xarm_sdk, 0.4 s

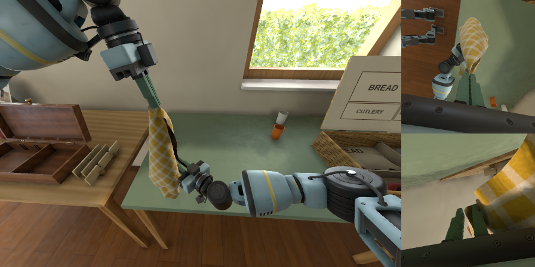R 528 110 111, 65 75 -13, -75 66 0, 17. L 491 134 395, -1 -24 -97, 100 0 -1, 1. Base. Head 3 39. Camera 191 4 541, 78 4 -63, 5 -100 0
right.set_servo_cartesian([528.4, 110.3, 111.4, 179.4, 82.7, -131.8])
right.set_gripper_position(129)
left.set_servo_cartesian([491.1, 134.0, 395.0, -179.5, 14.1, 90.3])
left.set_gripper_position(12)
base.move(0.0, 0.0, 0.0)
head.move(2.9, 38.9)

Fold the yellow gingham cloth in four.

right.set_gripper_position(56)
left.set_servo_cartesian([490.9, 133.9, 394.9, -179.5, 14.1, 90.3])
left.set_gripper_position(0)
